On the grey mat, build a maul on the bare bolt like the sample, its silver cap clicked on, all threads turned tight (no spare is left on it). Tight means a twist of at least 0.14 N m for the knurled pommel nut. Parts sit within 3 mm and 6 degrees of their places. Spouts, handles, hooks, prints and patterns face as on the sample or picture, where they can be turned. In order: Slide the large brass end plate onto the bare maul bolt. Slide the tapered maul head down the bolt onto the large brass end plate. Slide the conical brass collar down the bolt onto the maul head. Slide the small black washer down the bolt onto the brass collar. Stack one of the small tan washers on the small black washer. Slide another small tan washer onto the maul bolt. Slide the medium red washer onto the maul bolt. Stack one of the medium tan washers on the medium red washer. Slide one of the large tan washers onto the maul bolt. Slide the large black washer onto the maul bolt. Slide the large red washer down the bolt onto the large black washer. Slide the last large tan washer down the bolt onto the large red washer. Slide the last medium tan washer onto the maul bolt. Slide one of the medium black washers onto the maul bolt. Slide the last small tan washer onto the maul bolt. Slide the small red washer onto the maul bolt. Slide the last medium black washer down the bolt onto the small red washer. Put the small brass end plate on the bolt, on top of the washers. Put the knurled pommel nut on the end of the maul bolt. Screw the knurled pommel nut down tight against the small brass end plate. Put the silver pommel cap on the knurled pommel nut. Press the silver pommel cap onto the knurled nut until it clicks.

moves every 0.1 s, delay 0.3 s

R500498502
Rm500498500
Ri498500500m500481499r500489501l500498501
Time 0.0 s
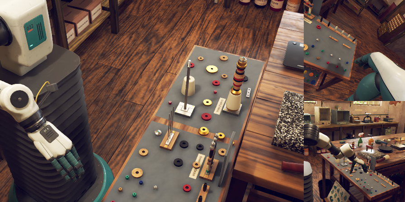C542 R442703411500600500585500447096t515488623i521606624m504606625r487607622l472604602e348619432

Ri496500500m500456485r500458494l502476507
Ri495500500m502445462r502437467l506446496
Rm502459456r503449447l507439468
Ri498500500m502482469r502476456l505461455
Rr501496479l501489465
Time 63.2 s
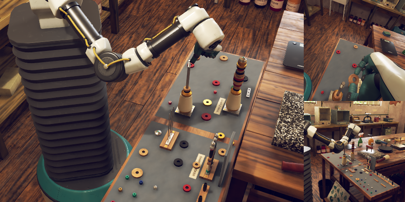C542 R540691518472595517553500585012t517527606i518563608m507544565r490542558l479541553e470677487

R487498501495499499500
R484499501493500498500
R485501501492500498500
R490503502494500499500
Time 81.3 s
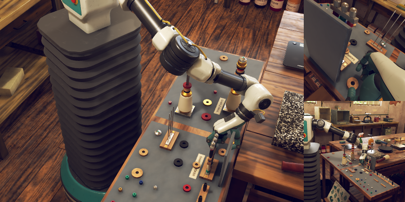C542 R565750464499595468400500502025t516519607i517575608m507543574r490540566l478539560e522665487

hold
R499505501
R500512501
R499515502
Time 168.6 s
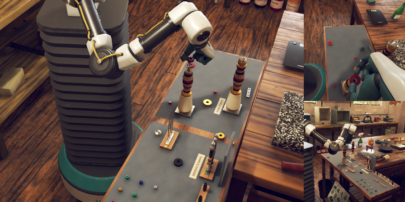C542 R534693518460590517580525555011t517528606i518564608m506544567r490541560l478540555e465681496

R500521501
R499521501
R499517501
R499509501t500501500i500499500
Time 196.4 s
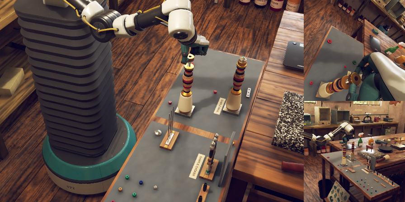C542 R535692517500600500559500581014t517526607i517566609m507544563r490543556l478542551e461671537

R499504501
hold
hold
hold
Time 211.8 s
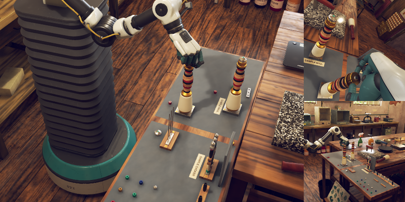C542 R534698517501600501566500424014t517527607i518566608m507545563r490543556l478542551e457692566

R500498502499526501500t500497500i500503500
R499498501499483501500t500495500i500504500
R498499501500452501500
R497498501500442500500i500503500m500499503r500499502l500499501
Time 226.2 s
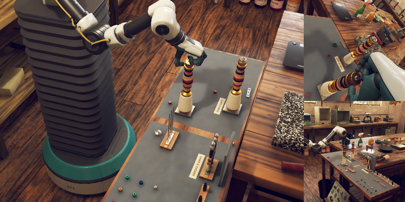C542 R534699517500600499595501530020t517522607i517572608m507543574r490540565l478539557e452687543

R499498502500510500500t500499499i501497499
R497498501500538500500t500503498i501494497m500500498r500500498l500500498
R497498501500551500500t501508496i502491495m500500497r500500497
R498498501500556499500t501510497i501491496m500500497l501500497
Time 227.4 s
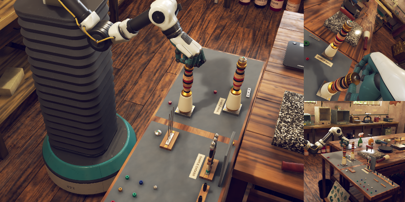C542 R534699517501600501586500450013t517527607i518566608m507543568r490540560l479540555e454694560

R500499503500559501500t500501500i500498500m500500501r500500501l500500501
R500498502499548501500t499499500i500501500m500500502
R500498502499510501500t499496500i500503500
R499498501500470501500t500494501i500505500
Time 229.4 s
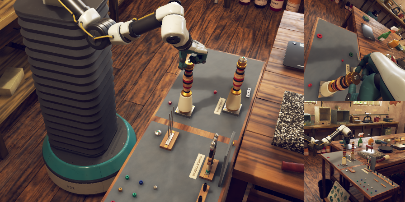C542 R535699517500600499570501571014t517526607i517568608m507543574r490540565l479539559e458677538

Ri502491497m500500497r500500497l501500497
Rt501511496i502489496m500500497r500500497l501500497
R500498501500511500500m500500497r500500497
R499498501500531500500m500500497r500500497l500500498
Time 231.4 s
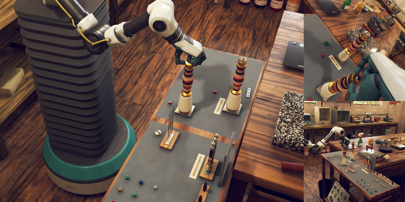C542 R534699517500600500600500500014t519526606i517566608m507545563r490543556l478542551e451691548

R499499503500496500500t500496500i500504500
R499499502500496500500t498502499i500497499m500499511r501498510l501497508
R500498502500495500500t499506499i501494498m500499509r501498508l501498507
Rt499509498i501491497m500500504r500499503l501499503
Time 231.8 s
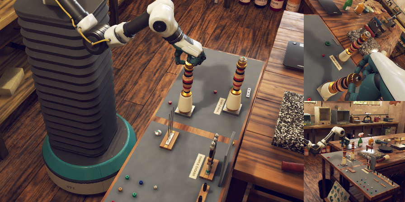C542 R534699518500600500600500502015t519526607i517567608m507545563r490543556l478542551e451691548

R499498501500500500500m500500497r500500497l501501498
R499498501500504499500
R499498502500509499500m500500497r500500497l500501498
R499498502500510500500m500500497l500500498
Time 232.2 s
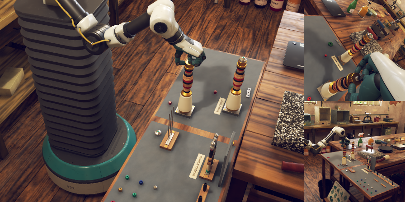C542 R534699518500600501600500508014t518526606i517567608m507544571r490541563l479539557e451691547

Rm500500497r500501497l500500498
Rt502507498m500500497l500501498
Rt502509497i501491496m500501498
Rt503510497i502490496r499501499l500501499
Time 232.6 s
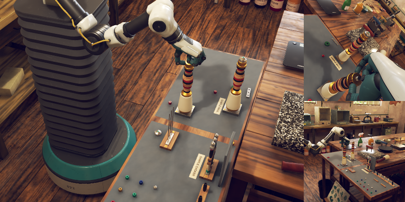C542 R534699518500600501600500498014t517527607i517567608m507544566r490541559l479540554e451692549

R499498501500501500500t502512496i502488495m500501499r499501499l500501499
R499498501500506500500t503513495i503487494
R499498502499512500500t503514495r500501499
R499498502499512500500t503514494
hold
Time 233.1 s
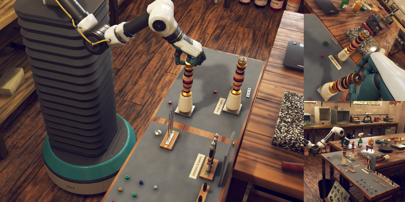C542 R534699518500600501600500497014t517527607i518567608m507545563r490542557l478542552e451692549

hold
R499498501500503500500
R499498501500506500500
Rt505514494
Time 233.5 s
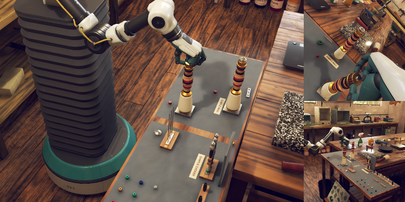C542 R534699518500600500599500484014t515527607i519567608m507545563r490543556l478542551e452693552

R499498502500503500500
hold
Rt507514494i500487494
hold
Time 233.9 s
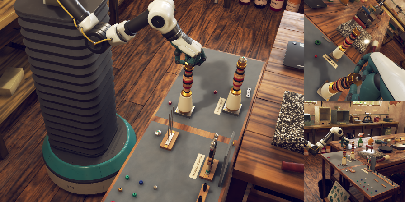C542 R534699518501600500598499480014t514527607i519567608m507545563r490543556l478542551e452693553

Rt504507497i500493497
R500497501t497500500i501500500
Rt496497500i501502500
Rt496495501i501505500
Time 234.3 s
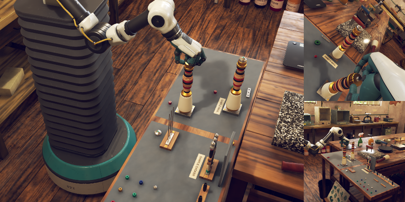C542 R534699518501600500598499479014t517527607i518566608m507545563r490543556l478542551e452694553

Rt499494500i500507500m500499503r500499502l500499501
Rt501496500i499504500m500499507r500497503l501498505
Rt502499499i498502499m500498507r500498506l500499503
R499497501m500499507r500499504l501498505
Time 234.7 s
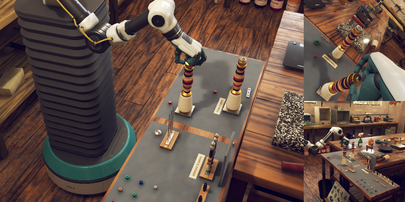C542 R534699518501600500598499478017t514525607i519568608m507545563r490543556l478542551e452693553

R499487501m499500505l500499504
R498478500500502500500i499499500r500500505l501499504
R491480492501513500500t501500500r500500502
R482490483502525501500m500500501r500500502
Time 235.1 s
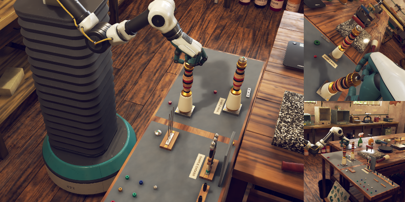C542 R534699518500600500598500478021t516521606i517573608m507543571r490540561l478540555e452693553

R475507477502534501500r500500502l500500501
R473520476502537501500
R471530477502538501500
R471534477501539501500
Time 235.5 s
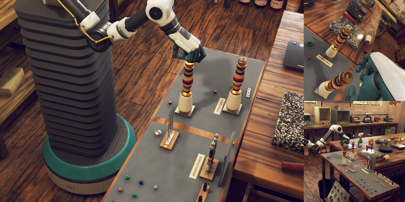C542 R531693514500600502592501462021t517522606i517572608m506544574r490540564l479539559e453692552

R472537478500539501500
R474538478500537501500
R477540478500536502500
R480542478500535502500
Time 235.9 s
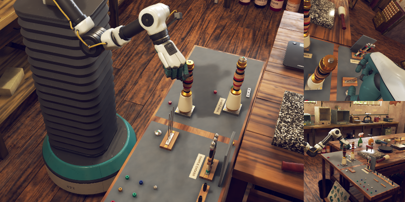C542 R521702505501600505566503425021t517522606i517572608m506543574r490540566l478539560e446698553

R486546479499533501500
R490549480498530501500
R494551485497526502500
R496549491497519502500
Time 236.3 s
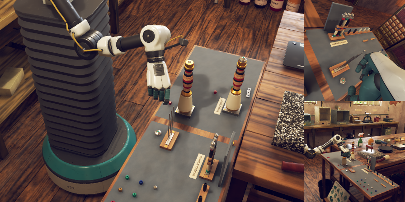C542 R510721495501600505513505401021t517522606i517572608m506543574r490540566l479539560e441701553

R498540497497511501500
R499527499
R499513500
hold
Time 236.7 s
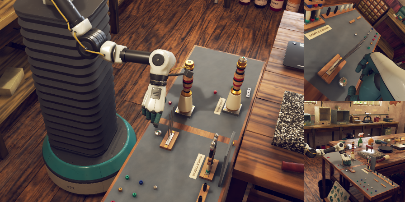C542 R508742488500600501477501403021t517522606i517572608m506543574r490540566l479539560e444699553

hold
hold
hold
hold
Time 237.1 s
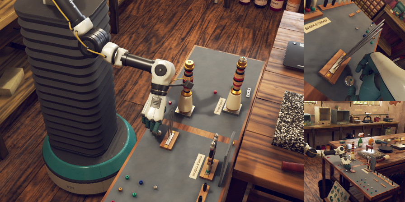C542 R507750487500600500473500404021t517522606i517572608m506543574r490540566l479539560e445699553

hold
R500498501
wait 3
R499505501500501500500
R499512501
R499515502
R499511502
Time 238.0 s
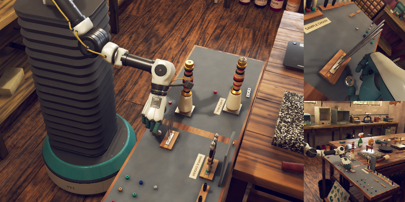C542 R508750487500600500473500404021t517522606i517572608m506543574r490540566l479539560e445699553

R499506501
R499503501t500505500i500495500
R499501501
R499500501i500495500
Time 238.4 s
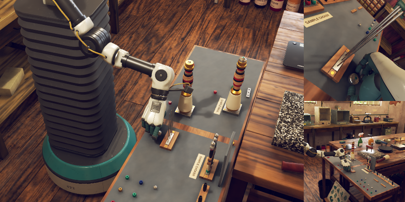C542 R507756487500600500472500404021t517522606i517572608m506543574r490540566l479539560e446698554

Ri500495500
Rt500501500
Rt501502500i501495500
Rt500499500i500499500
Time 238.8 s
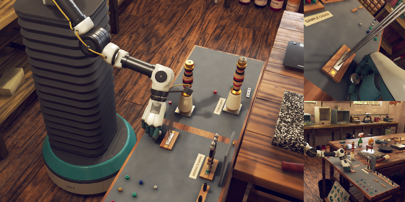C542 R507757487500600500472500404014t517526606i517567607m506543574r490540566l479539560e446698553

Rt500503498i500496498m500500498r500500498l500500498
R500494502t500507497i501493497m500500497r500500497l501500497
R499484502t500509497i501492497m500500497
R500468503500500499500t501509497i502491496m500500497r500500497l501501497
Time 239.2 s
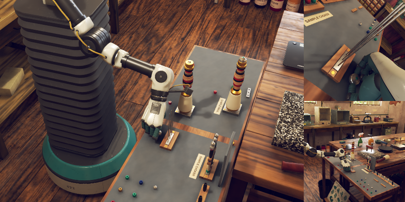C542 R507757487500600500472500404013t517526606i518564608m506543574r490540566l479539560e446698553

R502452505501499498500i502490496m500500497r500500497
R506440511m500500497l500500498
R509436517501498499500m500500497r500500497l500500498
R513435524501497500500
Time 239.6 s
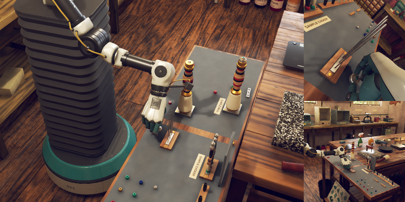C542 R508749487500600500473500404010t517528606i518564607m506543570r490540562l479540556e445699554

R516437528501495500500m500500497r500501497l500501498
R518439531500494501500
R520440533499494501500m500500497r500501498l500501498
R523445533499494501500
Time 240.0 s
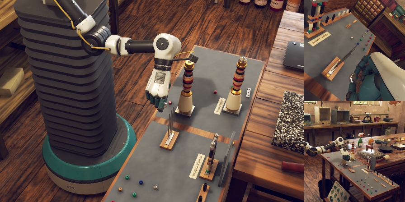C542 R512724495502600502476502403010t518529607i518564608m506543567r490540559l479540554e448697555

R526450534499494501500
R524460530499495501500m500501499r499501499l500501499
R520472523499496500500
R513484514500497500500
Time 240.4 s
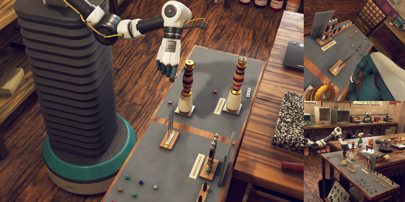C542 R521701507501600501485501401010t518529607i518564608m506543564r490541557l478541552e459690562

Rm500501500r500502499
R500497502
hold
hold
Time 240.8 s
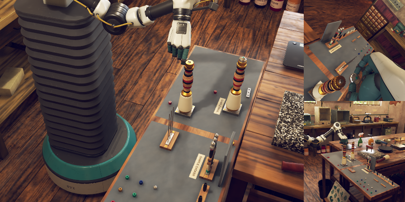C542 R528691515500600500490500401011t518529607i518564608m506544563r490542556l478542551e467682568

hold
hold
R499499502
hold
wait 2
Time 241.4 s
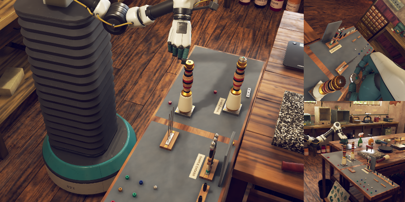C542 R528691515500600500490500401011t518529607i518564608m506545563r490543556l478542551e467681569

R507498505
R513499508
R514500508
R510502506
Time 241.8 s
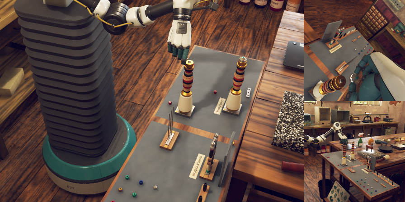C542 R528691515500600500490500401011t518529607i518564608m506545563r490543556l478542551e467682569

R505504504
R501506502
R499507501
R498506501t500506497i501492496
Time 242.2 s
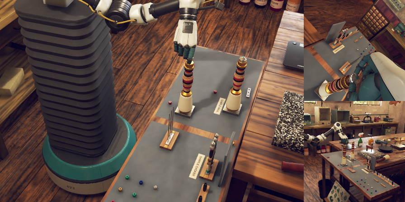C542 R534693518500600500490500401011t518529607i518564608m506545563r490543556l478542551e469678570

Rt500502499i500497499
Rt500499500i500501500
Rt500496500i500503500
Rt499495501i500504500
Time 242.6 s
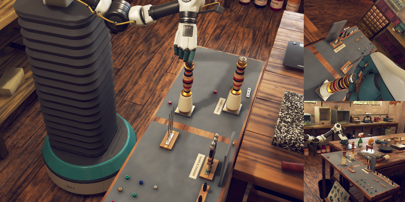C542 R534696518500600500490500401011t518529607i518564608m506545563r490543556l478542551e468680570

hold
Rt500499500i500503500m500499503r500498502l500499502
Rt500500499m500500506r500499504l500499503
R500495501i499501500m500500506r500498507l501498506
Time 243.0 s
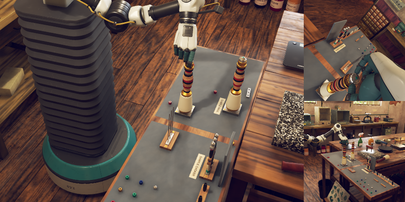C542 R534696518500600500490500401017t517524607i518568608m506545563r490543556l478542551e468680570

R500491501m500500506l500499503
R499488501t500505500i500495500m500499506r500498506l501498505
R499487502r500499504
R499489502i501495500
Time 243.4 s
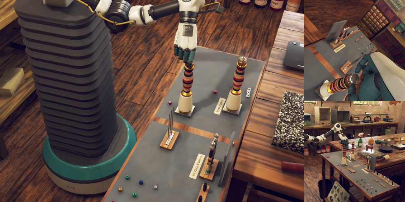C542 R534695518500600500490500401018t517524606i517570608m506545569r490541561l478540555e468680570

Rt500502500i501495500
Ri500495500
Rt500502500i500495500
R499499501t500503500i500495500
